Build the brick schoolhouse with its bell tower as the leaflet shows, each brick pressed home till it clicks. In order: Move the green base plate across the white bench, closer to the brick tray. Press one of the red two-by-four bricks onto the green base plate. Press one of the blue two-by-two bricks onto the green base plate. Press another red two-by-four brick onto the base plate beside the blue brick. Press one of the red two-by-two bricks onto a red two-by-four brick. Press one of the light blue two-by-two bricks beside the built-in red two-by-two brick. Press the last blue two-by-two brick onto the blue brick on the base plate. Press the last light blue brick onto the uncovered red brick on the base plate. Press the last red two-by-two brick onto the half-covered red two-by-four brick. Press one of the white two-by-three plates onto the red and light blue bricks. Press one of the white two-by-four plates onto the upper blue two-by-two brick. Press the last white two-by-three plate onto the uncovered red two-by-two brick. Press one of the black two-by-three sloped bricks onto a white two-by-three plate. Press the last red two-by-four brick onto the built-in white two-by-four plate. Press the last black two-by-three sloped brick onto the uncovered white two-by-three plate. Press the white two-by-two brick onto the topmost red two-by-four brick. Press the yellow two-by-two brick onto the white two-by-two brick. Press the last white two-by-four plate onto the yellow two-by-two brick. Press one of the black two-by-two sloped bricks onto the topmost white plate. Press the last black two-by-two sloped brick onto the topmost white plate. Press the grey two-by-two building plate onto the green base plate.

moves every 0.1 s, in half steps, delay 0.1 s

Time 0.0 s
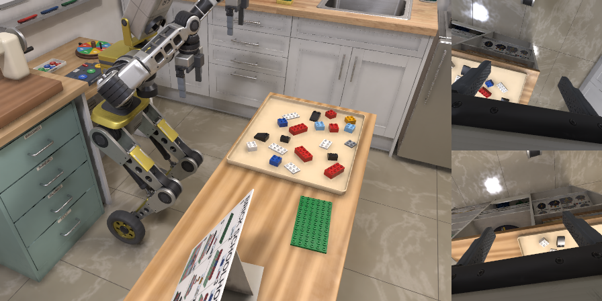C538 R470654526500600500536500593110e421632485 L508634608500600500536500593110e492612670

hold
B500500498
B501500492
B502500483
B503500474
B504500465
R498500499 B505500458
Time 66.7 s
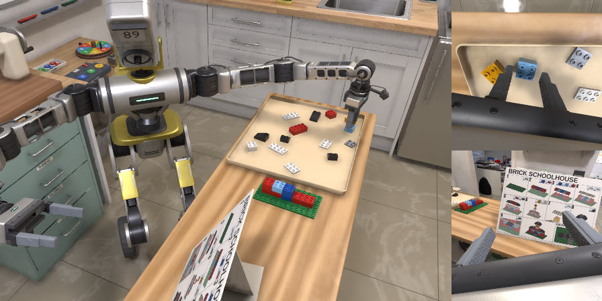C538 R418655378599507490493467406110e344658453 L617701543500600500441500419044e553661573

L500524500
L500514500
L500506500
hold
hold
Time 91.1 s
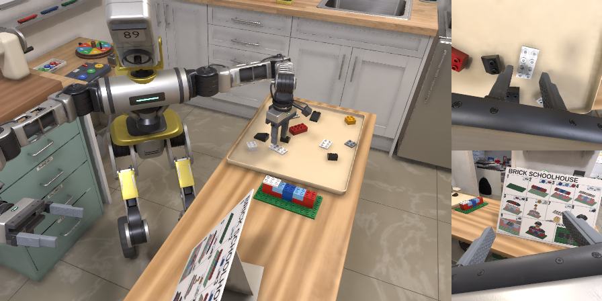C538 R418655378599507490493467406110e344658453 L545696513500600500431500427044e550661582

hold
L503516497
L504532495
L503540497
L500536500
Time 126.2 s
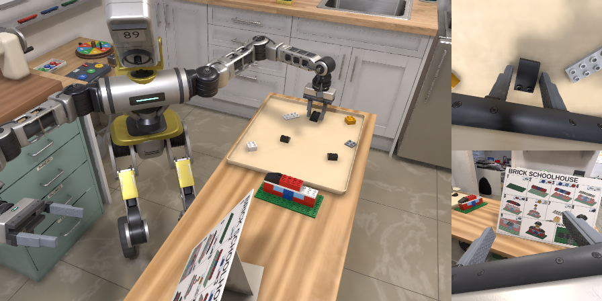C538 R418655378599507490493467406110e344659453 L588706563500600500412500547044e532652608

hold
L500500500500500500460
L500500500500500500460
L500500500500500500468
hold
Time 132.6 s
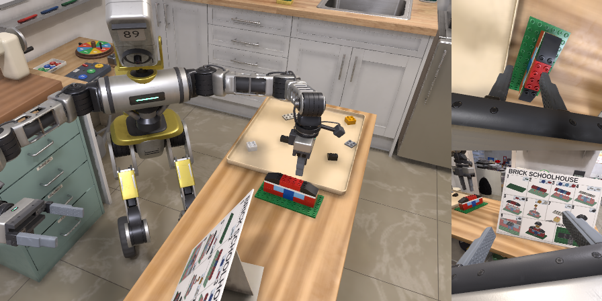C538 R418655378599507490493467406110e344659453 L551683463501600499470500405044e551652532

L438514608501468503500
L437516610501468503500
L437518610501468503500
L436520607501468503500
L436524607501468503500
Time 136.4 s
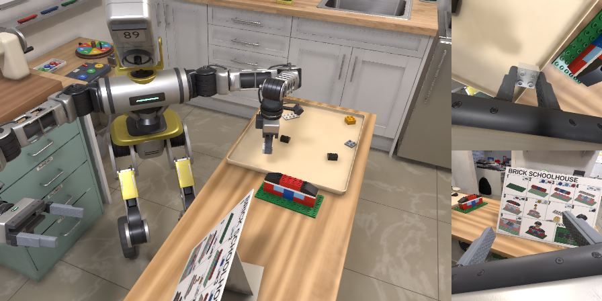C538 R418655378599507490493467406110e344658453 L535687484499600501487500401031e555656546

L546484394498534499500
L543486401499532497500e475474417
L538492414499528497500e473472432
L531498433497522497500e477482448
L521510457496514498500
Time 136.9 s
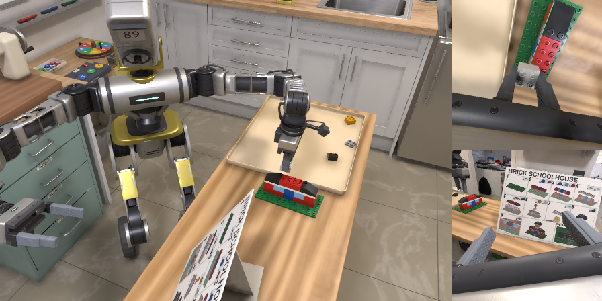C538 R418655378599507490493467406110e344659453 L546684458499600501459501409031e548651525

L512518477498508499500
L507514490
hold
hold
hold
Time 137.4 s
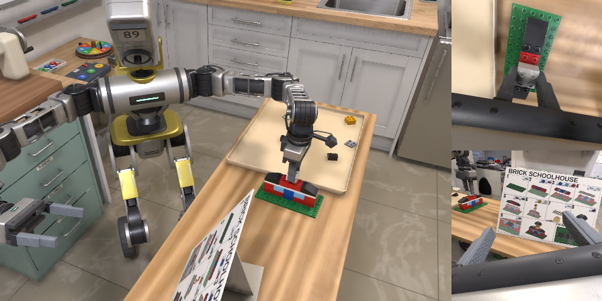C538 R418655378599507490493467406110e344659453 L548686453500600500454500411031e548651523

hold
L499502502
L499504502500498500500
L498508499
L498510499
L500516500
L500520500
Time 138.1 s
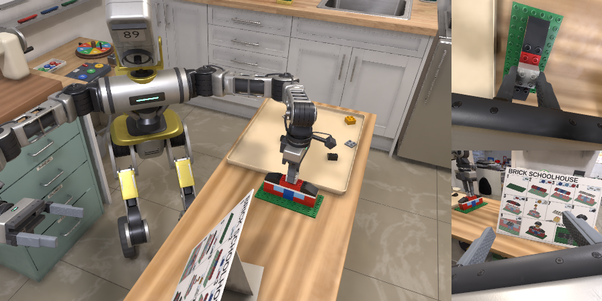C538 R418655378599507490493467406110e344658453 L548688453500600500455500411031e548652523

L500522500
hold
L502510501
L502502501
hold
hold
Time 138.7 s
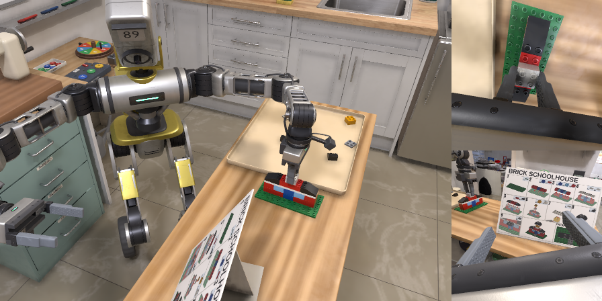C538 R418655378599507490493467406110e344659453 L548688453500600500455500411031e548652523

hold
hold
L500500500500500500514
L500500500500500500513
hold
L500500500
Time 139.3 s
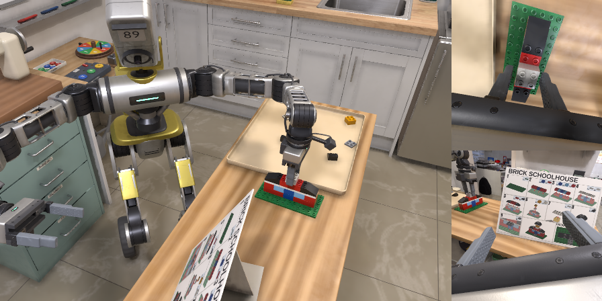C538 R418655378599507490493467406110e344659453 L548688454500600500455500411044e548652523

L500488500
L500466500
L504450506
L512446518501498498500e498468510
L527454538500492500500e507462534
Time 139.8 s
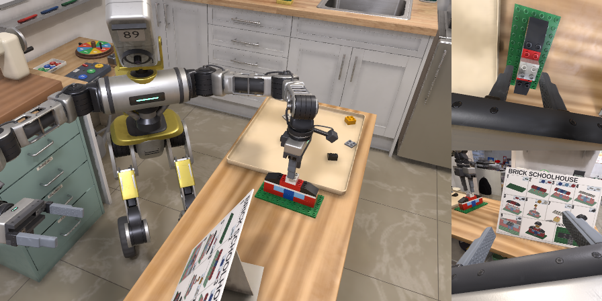C538 R418655378599507490493467406110e344659453 L549679455500600500455500410044e547648524

L546466566500486500500e518474558
L561484585500484500500e526500575
L571498598502482501500e526514586
L574506606502480501500
L576510607500480500500
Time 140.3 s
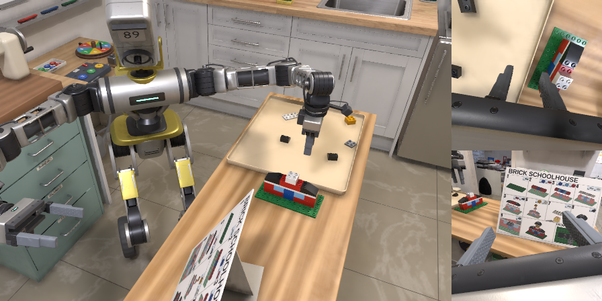C538 R418655378599507490493467406110e344659453 L565676478500600500470500405044e553647544

L574514606500480500500
L574516606500480500500
L574518606502480501500
L574520604502480501500
L571522598501482498500
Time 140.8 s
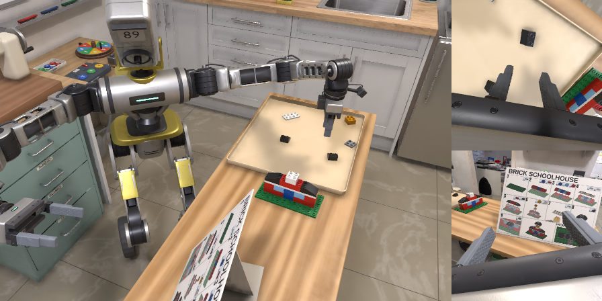C538 R418655378599507490493467406110e344659453 L586680507499600500488500401044e555656564

L560520587501484498500
L553516578500486500500
L549516567500486500500
L545516561501488498500
L541514557503490499500
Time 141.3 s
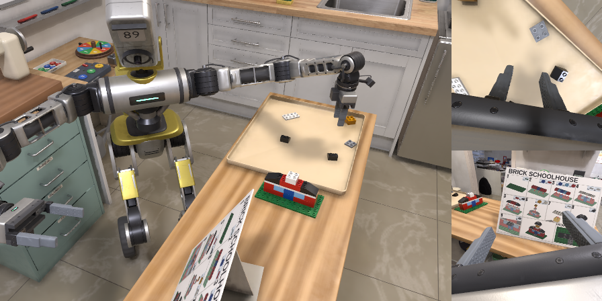C538 R418655378599507490493467406110e344659453 L600685527500600499502499400044e553660573

L542514560502488501500
L554520576500486500500
L564528593501482498500
L563532591501482498500
L555530579501486498500
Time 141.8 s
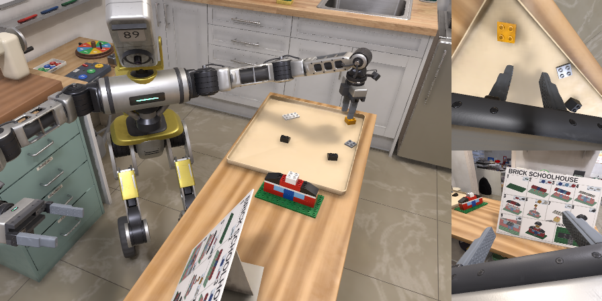C538 R418655378599507490493467406110e344659453 L615691548499600500516500401044e553661575

L540528554501490498500
L525526533501494498500
L513514515
hold
hold
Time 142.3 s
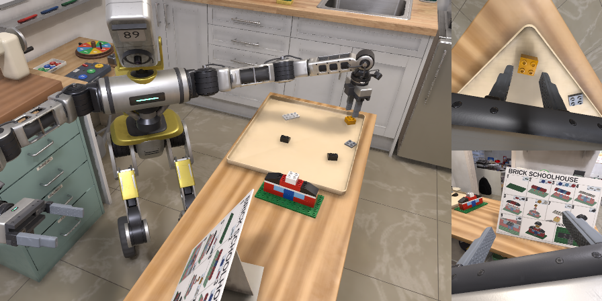C538 R418655378599507490493467406110e344659453 L621696557500600500521500402044e553660573

L501500498
L500504500
L502516501
L504528500
L503534499
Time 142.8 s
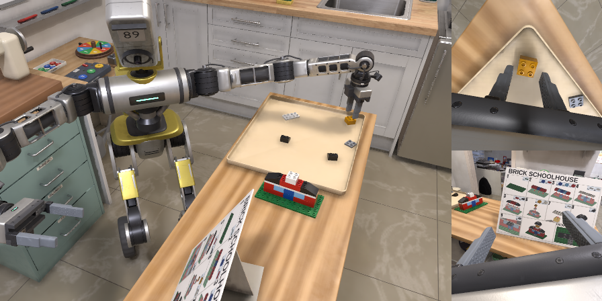C538 R418655378599507490493467406110e344659453 L621699557500600500520500402044e553660574

L500534500
L499526502
L500514500
L501506498
hold
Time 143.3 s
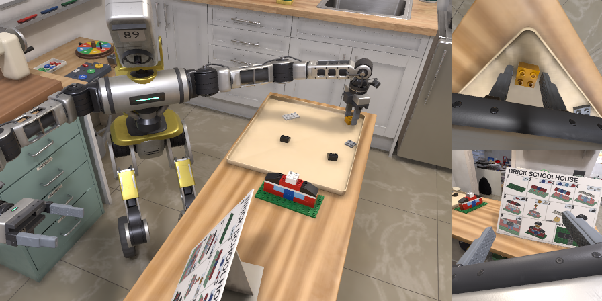C538 R418655378599507490493467406110e344659453 L621705557500600500521500402044e553662576

L500500500
L500500500500500500460
L500500500500500500460
L500500500500500500469
hold
hold
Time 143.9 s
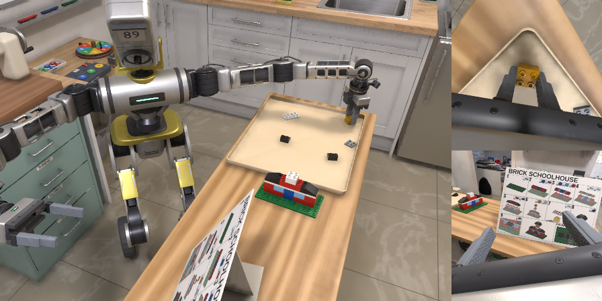C538 R418655378599507490493467406110e344659453 L621705557500600500521500402031e553662576

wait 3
L497482497
L493464491500502500500
L479458469500506500500
L464460447500510500500
L447462427500514500500
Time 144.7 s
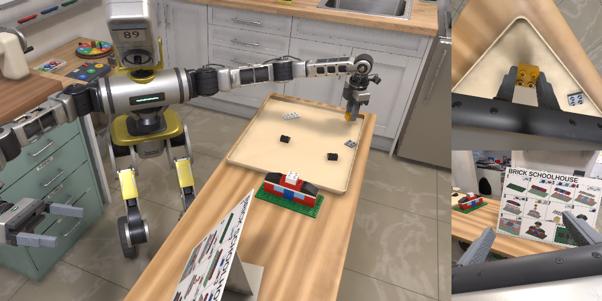C538 R418655378599507490493467406110e344659453 L617697550501600500516500401031e552661577

L434466410499516502500
L429472402501518503500
L429474397499520502500
L427476396499520502500
L426478396499518502500
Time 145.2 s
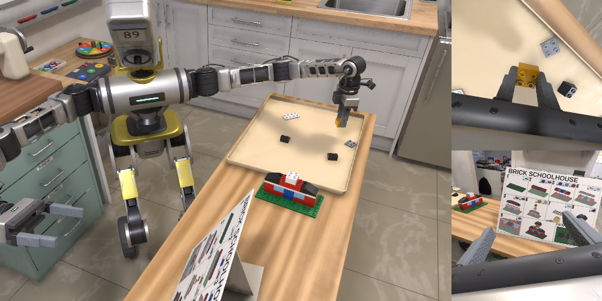C538 R418655378599507490493467406110e344659453 L599689525501600500500500400031e553660574

L426482396499520502500
L427482396499520502500
L429482397499520502500e506476441
L427482396499520502500
L427482396500518500500
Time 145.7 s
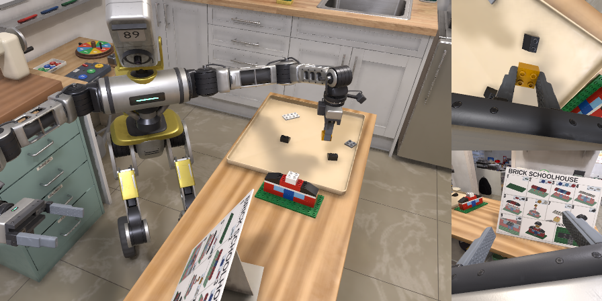C538 R418655378599507490493467406110e344659453 L579684497500600500481500402031e555655559

L427486398500518500500
L429486397499520502500
L429486397499520502500
L428488399498518499500
L430490404498518499500
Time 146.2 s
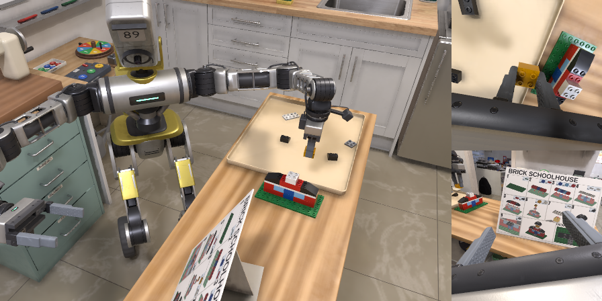C538 R418655378599507490493467406110e344659453 L559680469500600500464500407031e552650536

L442494418500516500500
L453502434500512500500
L469510456497508501500
L484514476497504501500
L495510491500502500500
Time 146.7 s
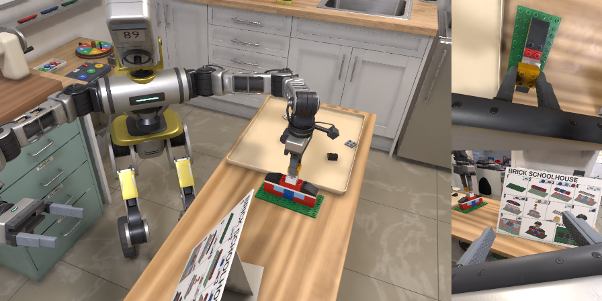C538 R418655378599507490493467406110e344659453 L548681454500600500455500411031e547648523

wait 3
L500500500
hold
L500502500
L500504500
L500506500
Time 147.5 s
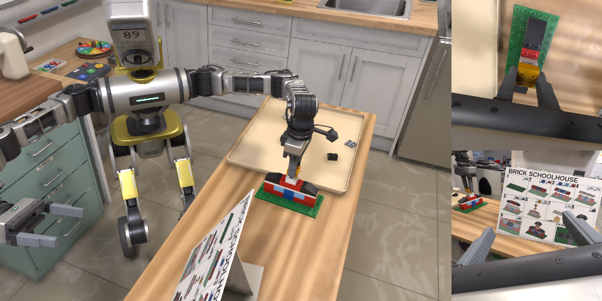C538 R418655378599507490493467406110e344659453 L548682454500600500455500411031e547648522

L498508499
L500516500
L500522500
L500522500
hold
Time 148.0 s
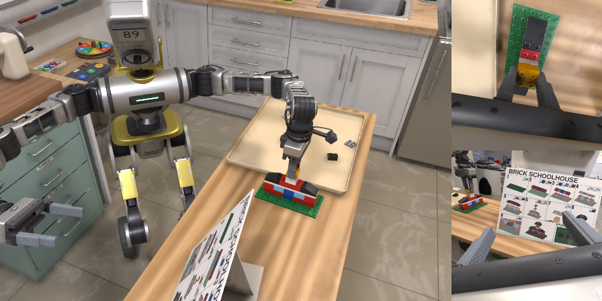C538 R418654378599507490493467406110e344659453 L548684453500600499455500411031e547649523

L500510500
L500504500
L500502500
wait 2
L500502500500500500514
L500502500500500500513
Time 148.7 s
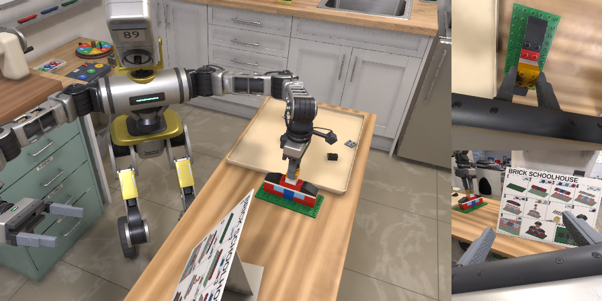C538 R418655378599507490493467406110e344659453 L548684453500600500455500411032e547649523

hold
hold
L500488500
L500470500e494480498
L500462509
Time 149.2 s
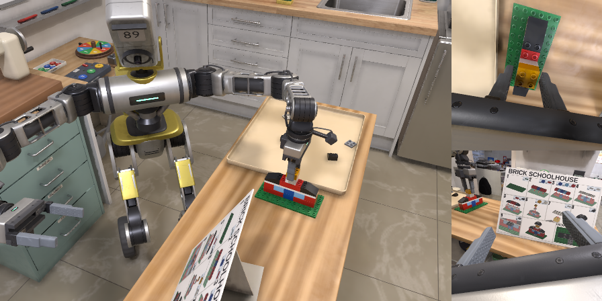C538 R418655378599507490493467406110e344659453 L548682453500600500455500411044e547648522

L501468527500496500500
L507480553500490500500e519488552
L511486581500486500500e527494577
L512498603499480502500e532512597
L514512617499474502500
